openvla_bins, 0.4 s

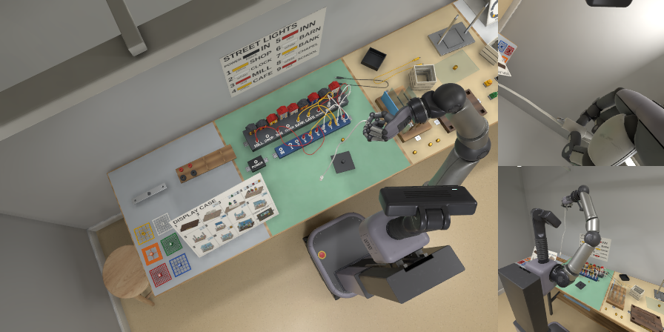R 297 -107 935, -79 -23 57, -40 89 -21, 2, tips 15 28 90, 16 46 91, 5 38 53, -8 36 47. Base. Camera 1687, -9 -27 -96

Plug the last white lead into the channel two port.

128 128 128 128 128 128 0 128 128 128 128 128 128 128 128 128 128 128 128 128 128 128
